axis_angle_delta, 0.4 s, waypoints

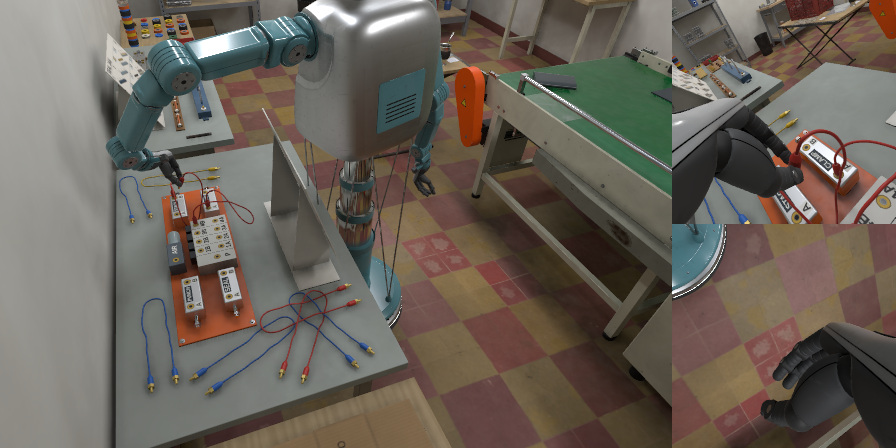R -21 -416 604, -68 -22 -70, 73 -11 -67, 25, tips 15 27 124, 21 67 125, 4 67 126. L 182 557 984, -15 -30 -94, -82 57 -5, 0, tips 16 -37 124, 16 -59 125, 7 -45 63. Base. Camera -961 881 1795, 58 -47 -67, -62 -78 2

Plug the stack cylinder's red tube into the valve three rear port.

right gripper: 2.5; thumb: 0.0 0.0 0.0; index: 0.0 0.0 0.0; middle: 0.0 0.0 -0.1
left position: -2.5 1.3 -0.1; rotation: -0.27 0.11 0.96 26.7; gripper: 0.0; thumb: 0.2 -1.6 -0.6; index: 0.3 1.6 -0.6; middle: 0.0 0.0 0.0
